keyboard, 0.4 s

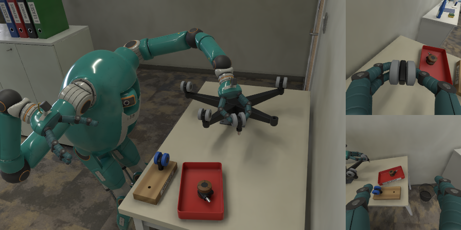R -314 485 681, 84 50 -21, -32 13 -94, 126, tips 0 -75 146, 12 74 147, -12 74 147. L 186 597 903, 13 60 -79, -99 2 -15, 40, tips 0 27 144, 12 -30 146, -12 -30 146. Base. Camera 796, -5 53 85, 100 9 0

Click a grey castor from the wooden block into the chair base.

L> d85 r11 w36 q9 x15
